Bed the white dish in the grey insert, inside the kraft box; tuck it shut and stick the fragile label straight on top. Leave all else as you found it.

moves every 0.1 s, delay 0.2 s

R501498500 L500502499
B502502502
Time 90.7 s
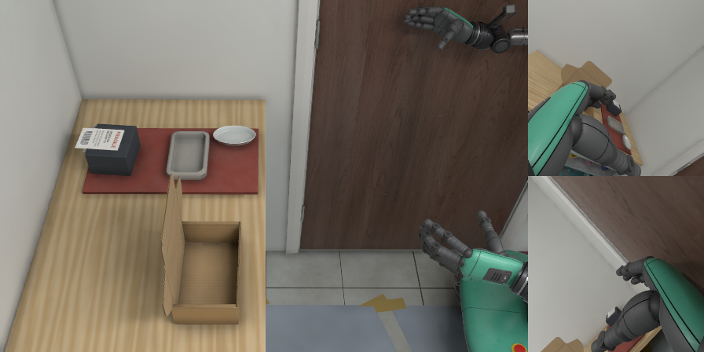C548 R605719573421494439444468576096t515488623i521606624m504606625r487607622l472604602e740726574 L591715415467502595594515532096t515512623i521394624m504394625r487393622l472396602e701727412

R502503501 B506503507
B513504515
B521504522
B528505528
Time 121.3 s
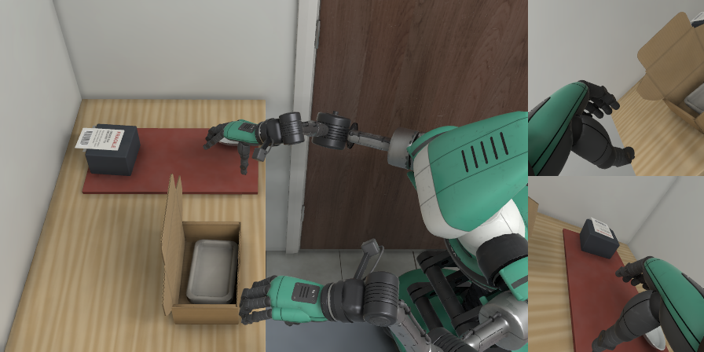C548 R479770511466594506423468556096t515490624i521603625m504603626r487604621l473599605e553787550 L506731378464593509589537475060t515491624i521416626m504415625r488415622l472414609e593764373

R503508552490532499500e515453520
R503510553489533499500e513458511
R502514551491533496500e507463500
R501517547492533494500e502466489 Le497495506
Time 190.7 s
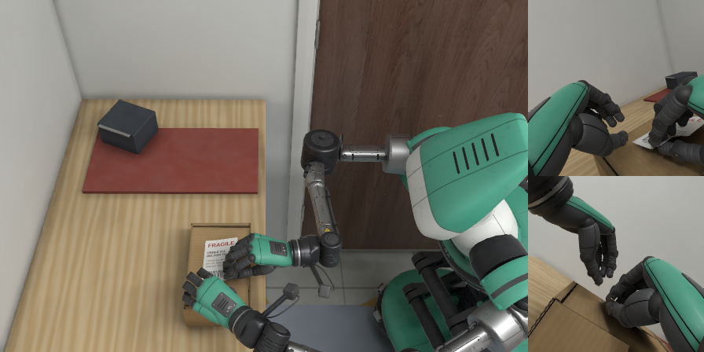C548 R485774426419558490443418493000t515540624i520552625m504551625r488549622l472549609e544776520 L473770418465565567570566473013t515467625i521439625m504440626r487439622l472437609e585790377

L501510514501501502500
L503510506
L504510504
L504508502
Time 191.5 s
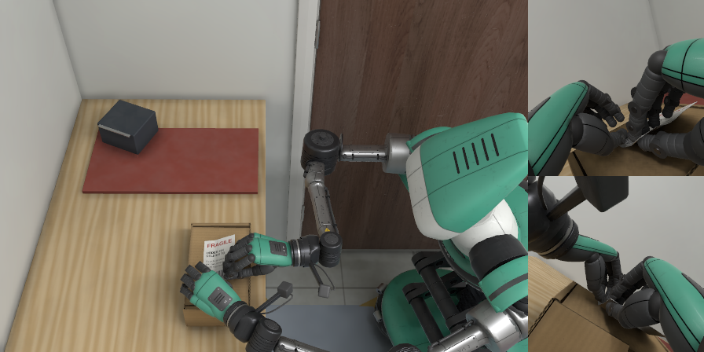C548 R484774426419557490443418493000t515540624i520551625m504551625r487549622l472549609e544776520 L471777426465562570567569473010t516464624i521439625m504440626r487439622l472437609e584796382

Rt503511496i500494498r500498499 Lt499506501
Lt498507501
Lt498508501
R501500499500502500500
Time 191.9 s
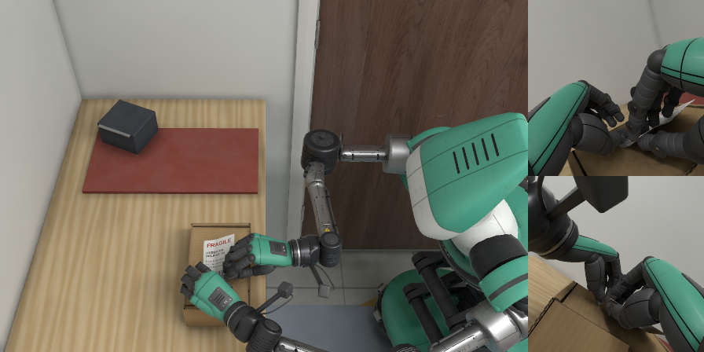C548 R484774426419557490443418493000t515540624i520551625m504551625r487549622l472549609e544776520 L471778426465562570567569473009t516463624i521439625m504440626r487439622l472437609e584796382

R501501498500504500500 Lt498509502
R501501497500505500500 Lt498509502
R501502498500504500500 Lt498509502
Lt498509502
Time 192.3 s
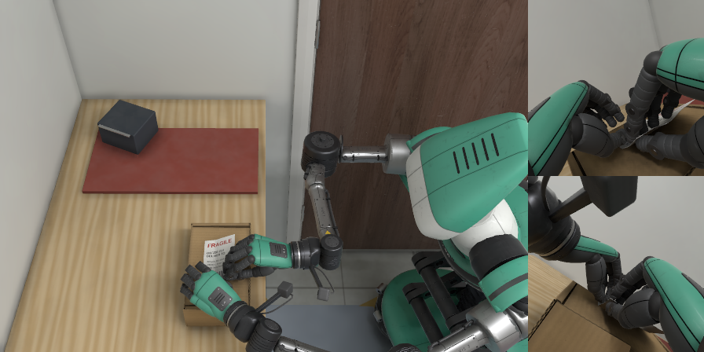C548 R484775426419558492443418495000t515540624i521551625m505551625r487549622l472549609e544776518 L471777426465562570567569473010t516465623i521439625m504440626r487439622l472437609e584796382

Lt497510502
hold
Lt497510502
Lt497511502
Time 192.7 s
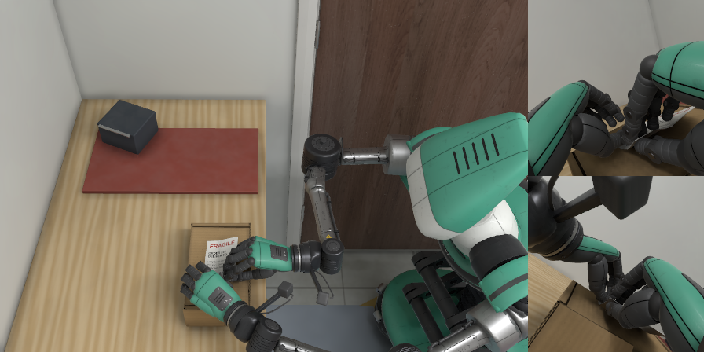C548 R485775425418558495443418497000t515540624i521552626m505551625r487549622l472549609e544776516 L471777426464562570567569473011t515465624i521439625m504440626r487439622l472437609e584796382

hold
R500500501
Lt497511502
R499501502 Lt497512503
hold
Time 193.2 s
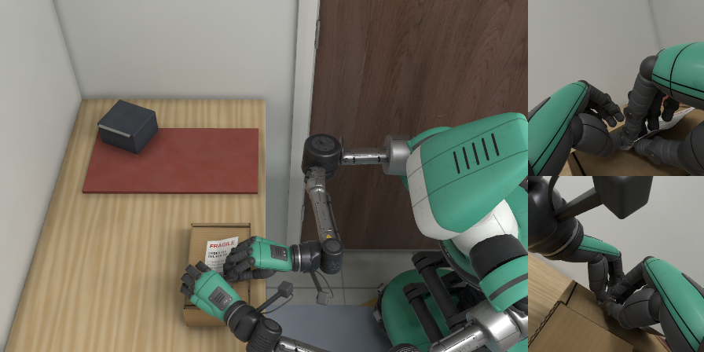C548 R484775425418558495443418497000t515540624i521552626m505551625r487549622l472549609e544776516 L471777426464562570567569473011t515466624i521439625m504440626r487439622l472437609e584796382

R500501501 Lt497512502
Lt497513502
Rt501508497i500495498m500499499
R501500501t500503499i500498499m500499500r500499500
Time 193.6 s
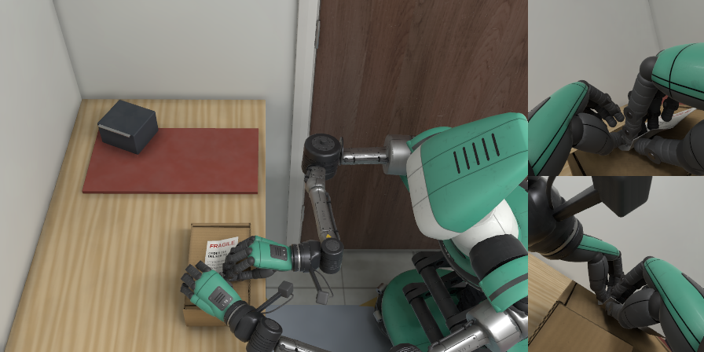C548 R484775426418558495443418497000t516540624i521552626m505551625r487549622l472549609e544776516 L471777426464562570567569473011t515466625i521439625m504440626r487439622l472437609e584796382

R501499501t500499500i500501500m500501500r500501500 Lt497513501
R501498501t500499500i500502500m500502500r500502500l500502500 Lt497514501
R501498501t500498500i500502500m500503500r500503500l500503500
Rt500497500i500503500m500503500r500503500l500504500
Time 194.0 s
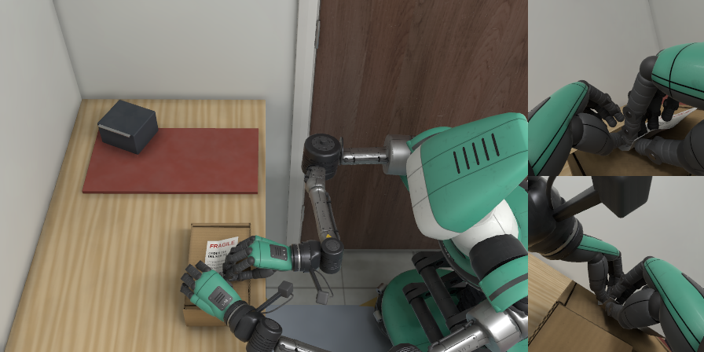C548 R484774426418558495442418497000t516539624i521552625m504551625r487549622l472549609e544776516 L471777426464562570567569473012t515466625i521439625m504440626r487439622l472437609e584796382

Rt500494500i500507500m500507500r500507500l499506500
Rt499492500i500507500m500507500r501507499l500510500
Rt499493500r501507499l500508500
R502500500t498495500r500505500l500507500
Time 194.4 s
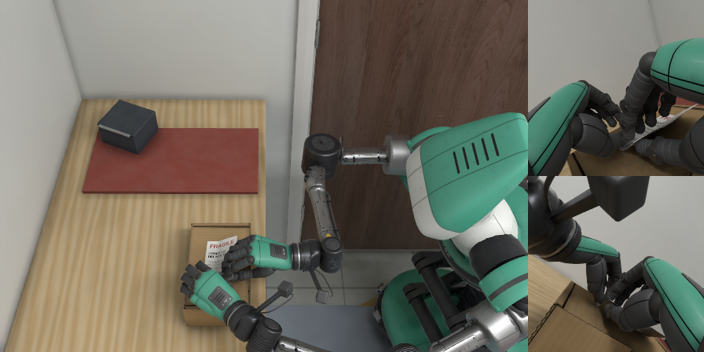C548 R484774426418558495442418497005t516536624i521556625m504555625r487554622l472553609e544776516 L471777426464562570567569473012t515467624i521439625m504440626r487439622l472437609e584796382

Rt499497500l501504500
hold
Lt497513502
Rt499501500
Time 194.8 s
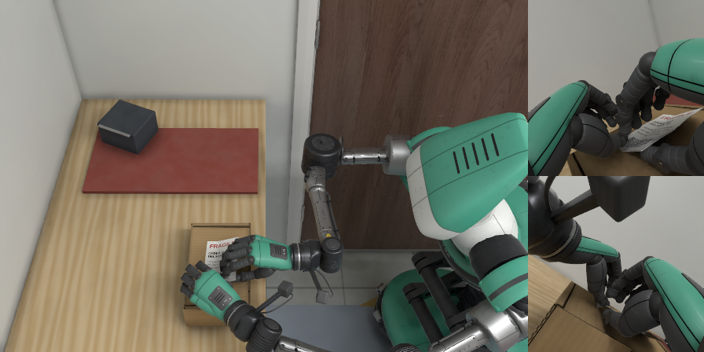C548 R484774426418558495443418497017t515529624i521561625m504561625r488561621l472562609e544776516 L471777426464562570567569473013t515467624i521439625m504440626r487439622l472437609e584796382

R503500500
R505500500t499502500
R509500499t500502500
R515499497
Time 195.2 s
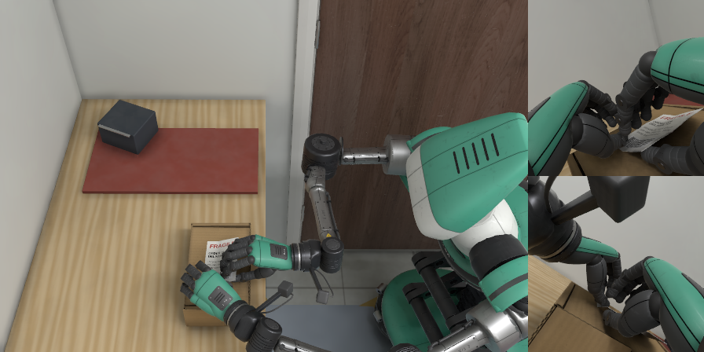C548 R484774426418558495443418497018t514528624i521561625m504561625r487561622l473564609e544776516 L471777426464562570567569473013t515467624i521439625m504440626r487439622l472437609e584796382

R519497498t501502500 Lt496513502
R521495502500501499500t501503500e501499493
R519491514500503498500 Lt496512502
R513487530501506498500
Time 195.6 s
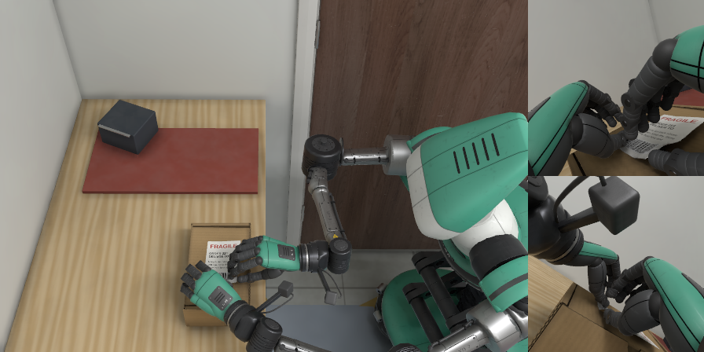C548 R489773425418557494443418497016t514530624i521561625m504561625r487561622l473564609e544776515 L471777426464562570567569473013t515468624i521439625m504440626r487439622l472437609e584796382

R505487544501507497500
R499487552500506495500e500500535 Lt496511502
R493488556500503493500e503500543
R487489557501499492500e507502551
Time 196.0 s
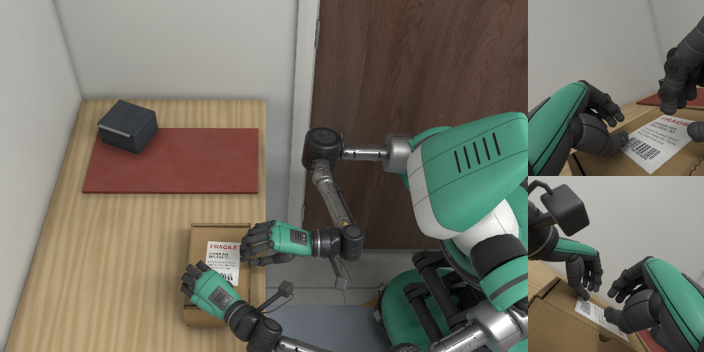C548 R495768435420560500440420500013t515533624i521561625m504561625r487561622l473564609e545773521 L471777426464562570567569473013t515468624i521439625m504440626r487439622l472437609e584796382

R483491557501496492500e511506553
R480493558500494491500e515509553 L503505500
R481494552500494491500e516509545
R485495542500495493500e514507532
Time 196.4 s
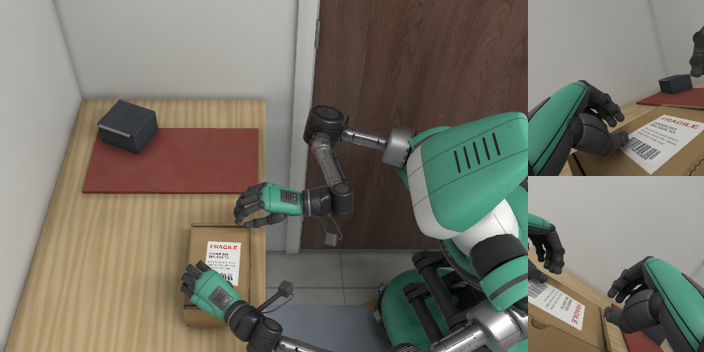C548 R491764457426567500433426499013t515533624i521561625m504561625r487561622l473564609e548772542 L471777426464562570567569473013t515467625i521439625m504440626r487439622l472437609e584796382

R490497526500496496500
R495499512
hold
hold
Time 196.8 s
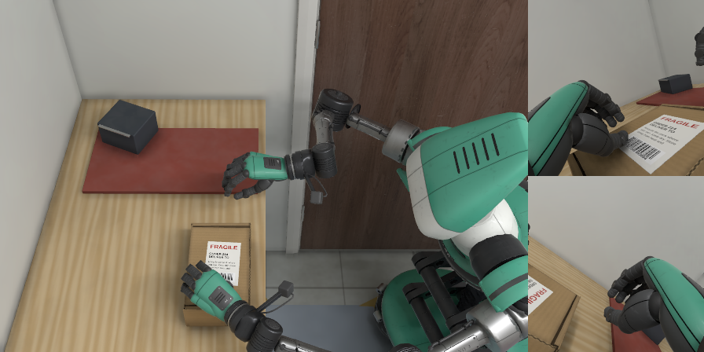C548 R485762474433574495426433494013t515533624i521561625m504561625r487561622l473564609e555774559 L471777426464562570567569473013t515467625i521439625m504440626r487439622l472437609e584796381

Lt496511501
hold
hold
R501502500
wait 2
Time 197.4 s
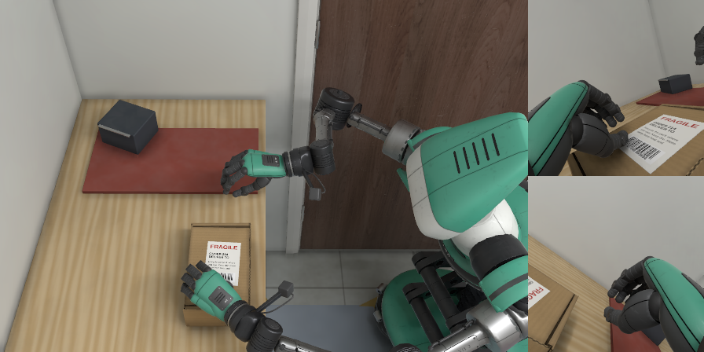C548 R484762475433574495426433494013t515533624i521561625m504561625r487561622l473564609e555774559 L471777426464562570567569473013t515467624i521439625m504440626r487439622l472437609e584796382

hold
L503504504499497499500
L504504510499495499500
L504504517499493498500e498499504
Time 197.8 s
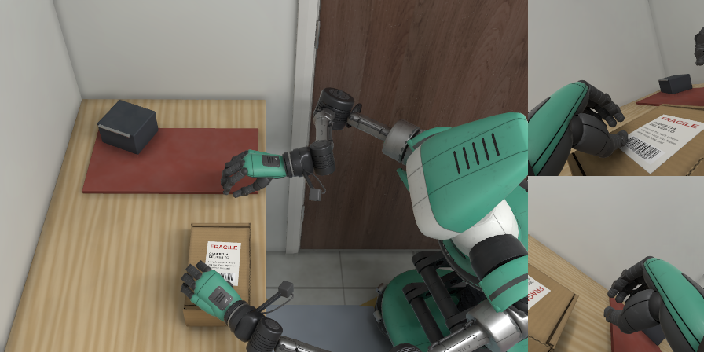C548 R485762475433574495426433494013t515533624i521561625m504561625r487561622l473564609e555774559 L471777426464562570567569473013t515467624i521439625m504440626r487439622l472437609e584796382

R500501501 L505504522499492498500
L505504521499492498500t500511502
L505504518499493499500
L504504512t501511502
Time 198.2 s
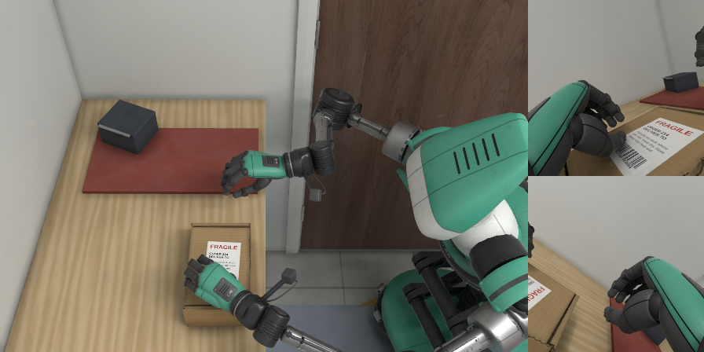C548 R485762475433574495426433494013t515533624i521561625m504561625r487561622l473564609e555774559 L472777430461563567570568477012t512467624i521439625m504440626r487439622l472437609e586797378

Lt502511502
hold
Lt502511503
Lt502511503
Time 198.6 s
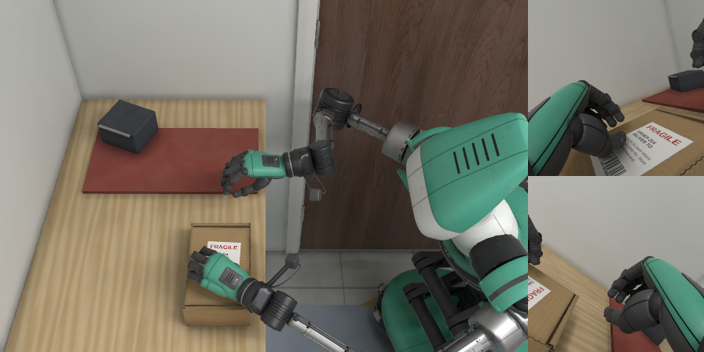C548 R484762475433574495426433494013t515533624i521561625m504561625r487561622l473564609e555774559 L472777435456564563572567482012t513467624i521439625m504440626r487439622l472437609e587796376

R498501506499501499500 L503504509499497499500t502510502
R493503516499502499500 L505504520499493498500
R487506530500503498500 L508504528499489497500
R482509542500504497500 L511504528499488497500
R478509549499505497500e511507516 L514504514499490498500e499499502
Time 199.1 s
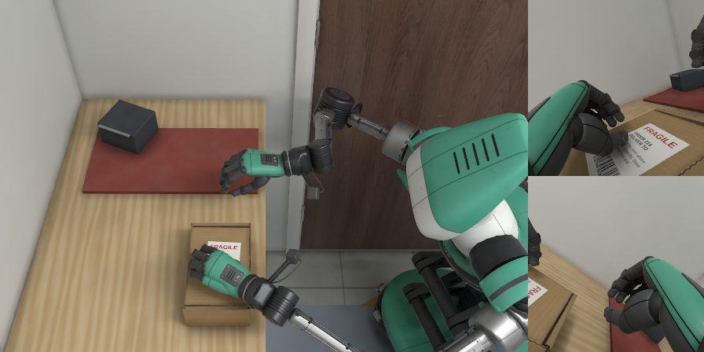C548 R483763477434575495425434495013t515533624i521561625m504561625r487561622l473564609e556774560 L473777437454565561573566485012t516467624i521439625m504440626r487439622l472437609e587796376

R476509551499505497500e511505514 L517504493499494499500e506502493
R476509552500505497500e509505511 L519505476e512503484
R477510551500505497500e507506508 L520505467t497508501e515504481
R477510551499505496500 L520505468t496507501
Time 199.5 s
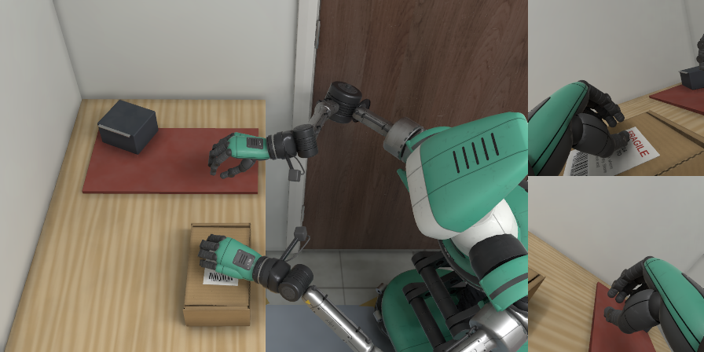C548 R475766495437577499423437500013t515533624i521561625m504561625r487561622l473564609e563776570 L476777442448566553576565494014t518469625i521439625m504440626r487439622l472437609e589795373

R477509552499506497500 L518504473t495507501
R477509552500506497500 L515504489t494506501
R477510551500505497500 L509504510t494506501
R476510552499505497500 L505504528t494506501
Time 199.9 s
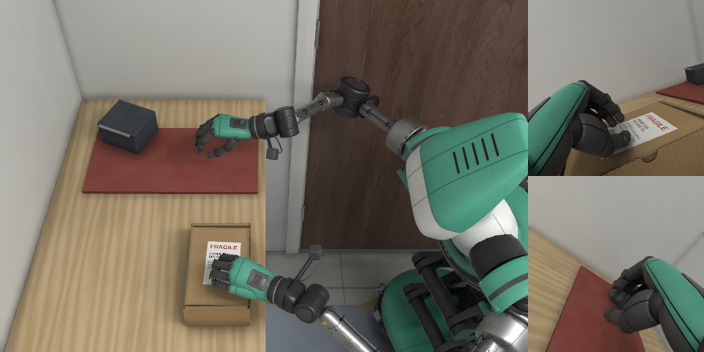C548 R467769513440580502420440505013t515533624i521561625m504561625r487561622l473564609e569778576 L483777431447566553576565495014t519469625i521439625m504440626r487439622l472437609e597796363

R476511552499505497500e492501493 L503504539t497506501
R477511553500506497500e488500490 L502505541
R477509552500506497500e485501487 L501505538t500506502
R477510551500506497500e481501484 L501505527t501506501
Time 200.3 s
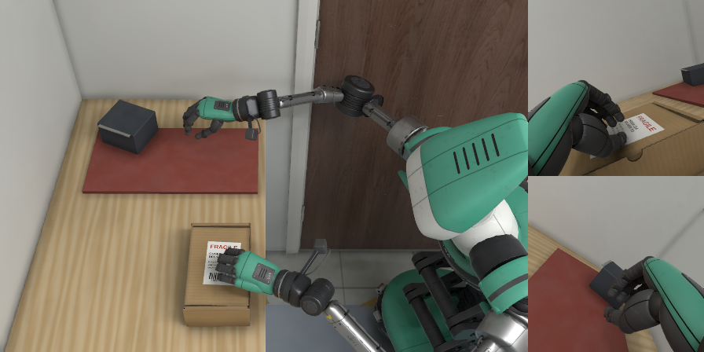C548 R456774537445583507418445512013t515533624i521561625m504561625r487561622l473564609e572779578 L486777436447566553576565495013t512468624i521439625m504440626r487439622l472437609e595797365

R477510551499505497500 L501504515t502506502
R480509546500505498500
R485507536500504499500 Lt502507502
R491505522 Lt502507501
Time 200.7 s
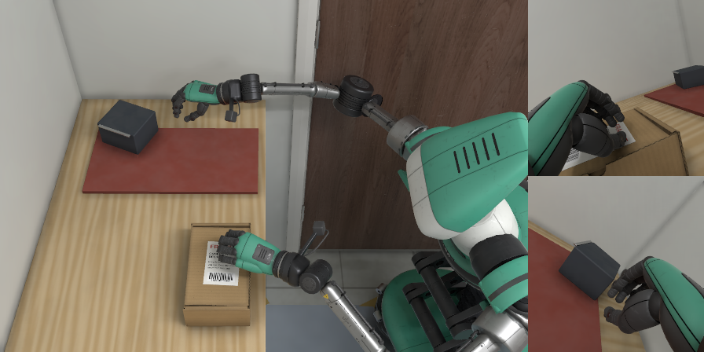C548 R446777558450586510416449519013t515533624i521561625m504561625r487561622l473564609e571779577 L485778446447567553576565495012t513467624i521439625m504440626r487439622l472437609e591798371

R497503511500501500500 Lt502507501
hold
Lt501507501
hold
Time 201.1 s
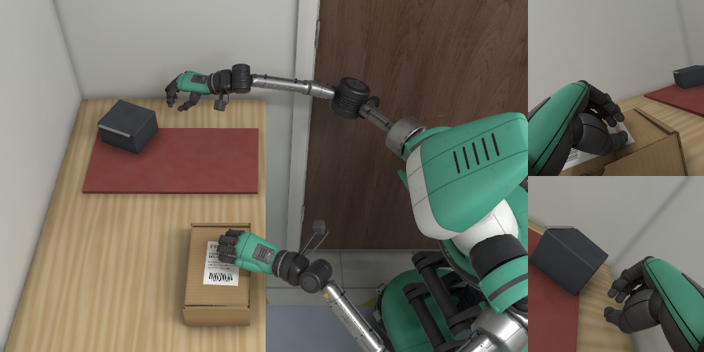C548 R442779568452587512416450521013t515533624i521561625m504561625r487561622l473564609e569779575 L485778446447567553576565494012t514467625i521439625m504440626r487439622l472437609e591798371

L502502502t501509501i500498500m500497500r500498500l500498500
L503495500t501515501i500492500m500492500r500492500l500492500
L505485494t500523500i500487500m500488499r500487500l500490500
L509476480497501498500t499524499i500486500m500487500r500490500l500488500
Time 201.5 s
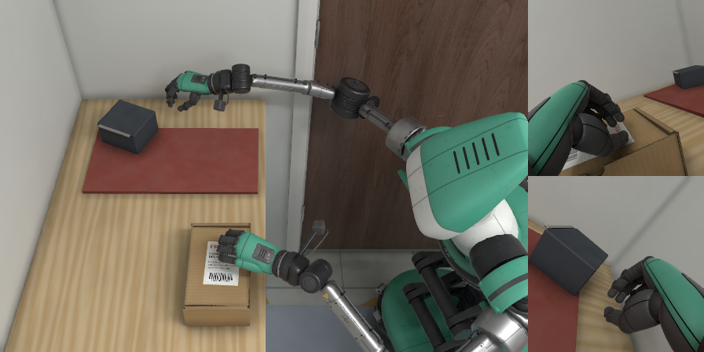C548 R442779568452587512416450522013t515533624i521561625m504561625r487561622l473564609e569779575 L485778446447567553576565494013t516467624i521439625m504440626r487439622l472437609e591798371

L512472466493502497500t499510499i500491500r500491500l500490500
L514472454490502496500t499497500
L514473449488503495500t499492500
L515474447488503494500e506474492
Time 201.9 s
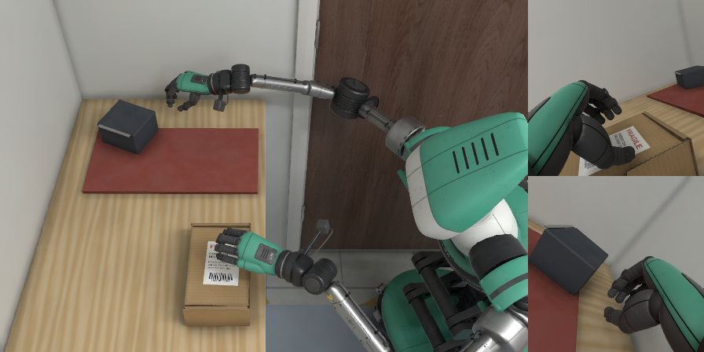C548 R442779568452587512416450522013t515533624i521561625m504561625r487561622l473564609e569779575 L488770439450570550578562491052t516492624i521424625m504425626r487426622l472423610e593792367

L515474449488503494500
L513478456490502495500
L511483465492502496500t500499500
L507491480495502497500
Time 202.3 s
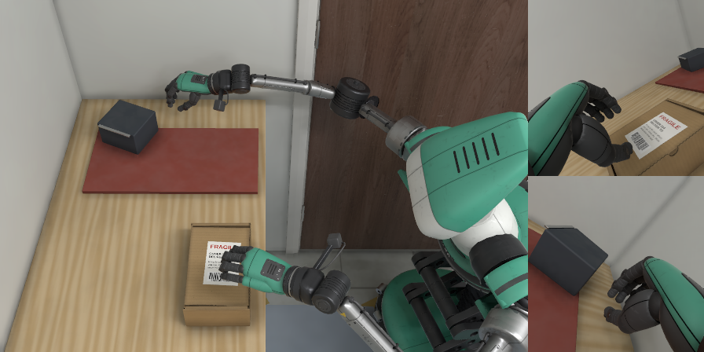C548 R442779568452587512416450522013t515533624i521561625m504561625r487561622l473564609e569778575 L493759417457581540581554478046t515484624i521423625m504424626r487423622l472420609e599781360

hold
hold
hold
hold
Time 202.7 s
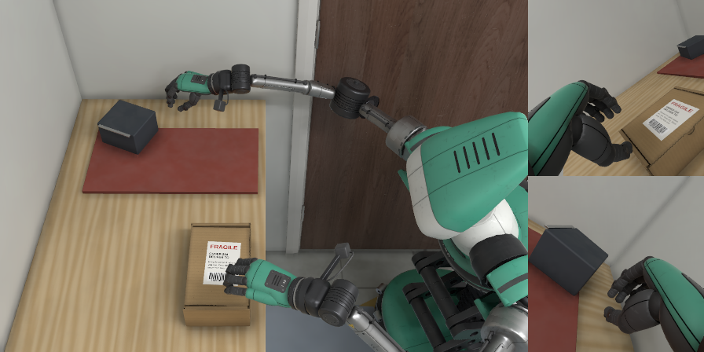C548 R442779568452587512416450522013t515533624i521561625m504561625r487561622l473564609e569778575 L496755407461585535582549472045t515483624i521423625m504424626r487423622l472420609e600777359

hold
hold
L502501500
L502501499
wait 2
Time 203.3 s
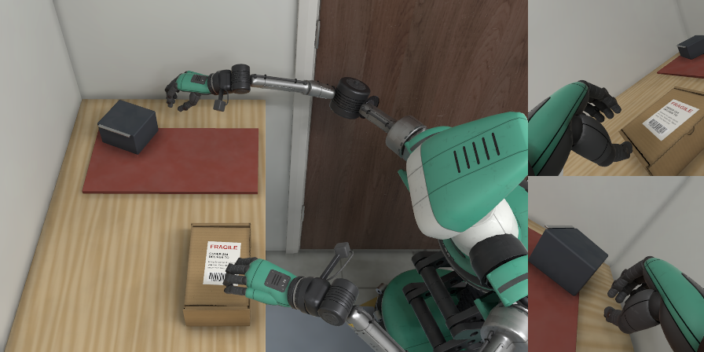C548 R442779568452587512416450522013t515533624i521561625m504561625r487561622l473564609e569778575 L496755408461585535582549472045t515483624i521423625m504424626r487423622l472420609e600777359

hold
Rt503501500i500503501m500501500
Rt525512497i501522502m499512504r500504501
Rt544529486i503552494m499543505r498526504l496509501
Rt546545470i505568478m499571492r497549499l491529497
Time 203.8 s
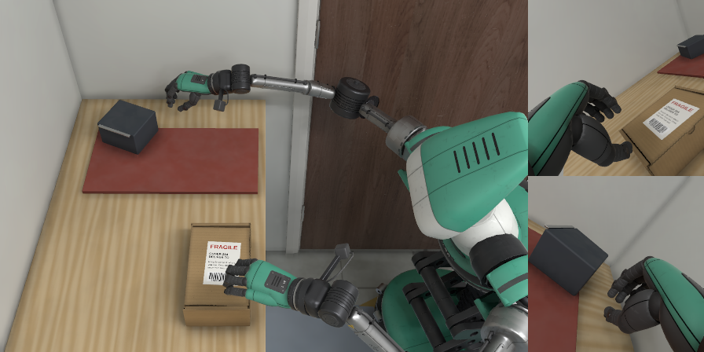C548 R442779568452587512416450522013t516533624i521562626m504561625r487561622l473564609e569778575 L496755407461585535582549472045t515483624i521423625m504424626r487423622l472420609e600777359

Rt524553459i504555474m501575475r496568481l487548484
Rt498547460m501549473r497558472l491544480
Rt489528475m501522482l495527483
Rt492510492i501504496m500502497r500509493l499509493
